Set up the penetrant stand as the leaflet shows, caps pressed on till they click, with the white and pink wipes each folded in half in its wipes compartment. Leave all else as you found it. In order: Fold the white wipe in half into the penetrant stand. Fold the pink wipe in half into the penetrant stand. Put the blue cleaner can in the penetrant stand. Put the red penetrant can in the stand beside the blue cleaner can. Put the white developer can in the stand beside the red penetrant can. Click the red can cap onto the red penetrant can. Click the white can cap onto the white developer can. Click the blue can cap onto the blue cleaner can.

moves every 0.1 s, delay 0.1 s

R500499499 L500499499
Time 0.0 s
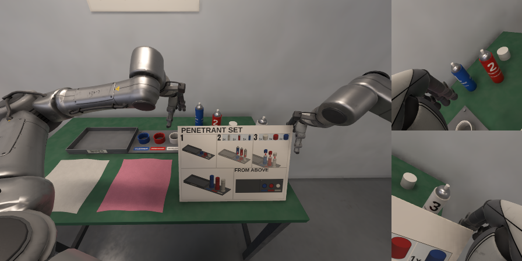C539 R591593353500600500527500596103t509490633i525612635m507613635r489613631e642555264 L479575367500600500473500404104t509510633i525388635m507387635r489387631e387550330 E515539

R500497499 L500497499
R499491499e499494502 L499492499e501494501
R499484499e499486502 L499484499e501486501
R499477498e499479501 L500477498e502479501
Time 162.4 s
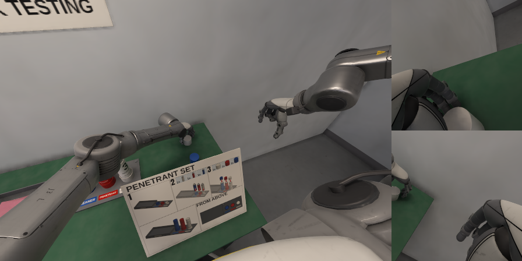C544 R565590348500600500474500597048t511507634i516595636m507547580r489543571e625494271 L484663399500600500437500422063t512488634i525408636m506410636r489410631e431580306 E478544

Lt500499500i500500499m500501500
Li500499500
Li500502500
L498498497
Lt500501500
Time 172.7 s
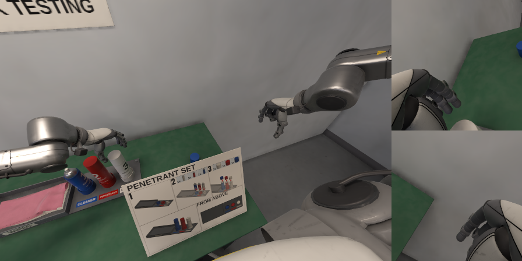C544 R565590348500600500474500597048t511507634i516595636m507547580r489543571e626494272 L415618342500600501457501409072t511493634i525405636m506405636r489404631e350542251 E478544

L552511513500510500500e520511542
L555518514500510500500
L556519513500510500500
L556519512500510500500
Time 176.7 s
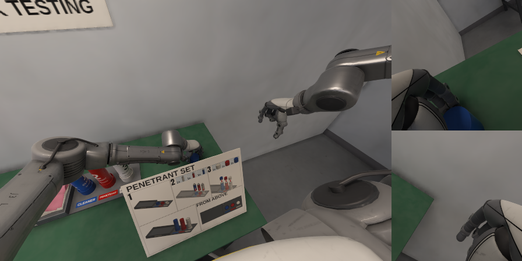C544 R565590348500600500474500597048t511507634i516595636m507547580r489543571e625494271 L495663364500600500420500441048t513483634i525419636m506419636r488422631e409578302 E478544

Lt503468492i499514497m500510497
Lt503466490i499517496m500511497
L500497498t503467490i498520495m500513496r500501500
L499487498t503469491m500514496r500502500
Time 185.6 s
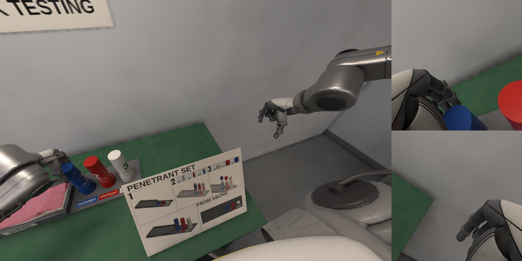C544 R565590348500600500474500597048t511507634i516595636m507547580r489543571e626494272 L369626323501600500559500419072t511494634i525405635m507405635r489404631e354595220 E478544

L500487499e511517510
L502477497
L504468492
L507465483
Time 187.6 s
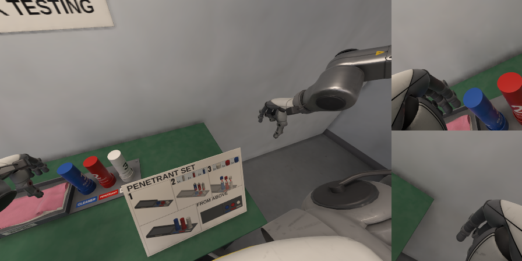C544 R565590348500600500474500597048t511507634i516595636m507547580r489543571e626494272 L377604302500600500559500419072t511494634i525405635m507405635r489404631e365612221 E478544

hold
hold
hold
hold
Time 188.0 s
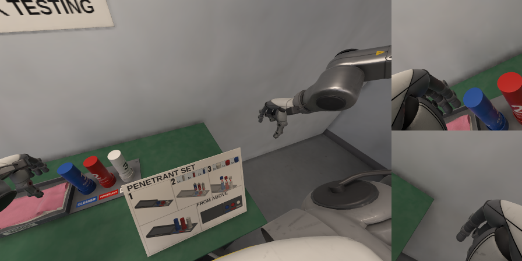C544 R565590348500600500474500597048t511507634i516595636m507547580r489543571e626494272 L378604302500600500559500419072t511494634i525405635m507405635r489404631e365612221 E478544

hold
hold
hold
hold
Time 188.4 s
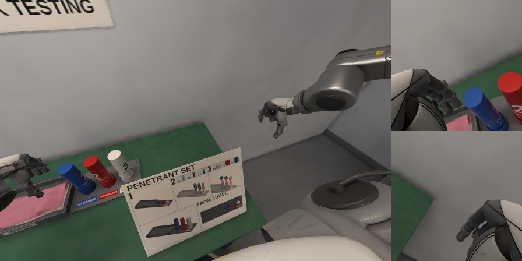C544 R565590348500600500474500597048t511507634i516595636m507547580r489543571e626494272 L378604302500600500559500419072t511494634i525405635m507405635r489404631e365612221 E478544

done
